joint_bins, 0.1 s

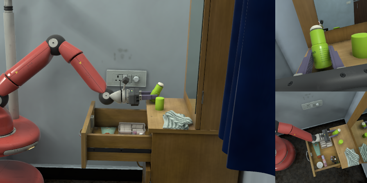R joints -65 44 -33 99 -3 -53 -156, 612 510 175, 71 70 6, 70 -71 0, 38. Torso joints 177. Camera 1809 -839 737, -67 69 -29, 71 70 3

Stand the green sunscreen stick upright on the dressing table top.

128 127 128 130 128 127 128 82 128
